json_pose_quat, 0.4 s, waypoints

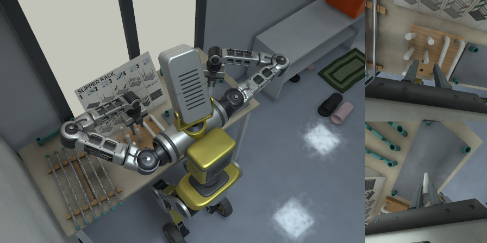R 263 -315 203, 0 1 -100, -74 -67 -1, 15. L 315 106 175, 0 0 -100, -4 -100 0, 38. Base. Camera -480 482 1573, 41 -34 -85, -64 -77 0
{"right": {"position": [0.263, -0.315, 0.203], "rotation": [0.004, -0.915, 0.404, 0.000], "gripper": 0.015}, "left": {"position": [0.315, 0.106, 0.175], "rotation": [0.000, 1.000, -0.018, 0.000], "gripper": 0.038}, "base": [0.000, 0.000, 0.000]}

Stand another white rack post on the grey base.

{"right": {"position": [0.185, -0.440, 0.189], "rotation": [0.002, -0.852, 0.524, -0.001], "gripper": 0.000}}
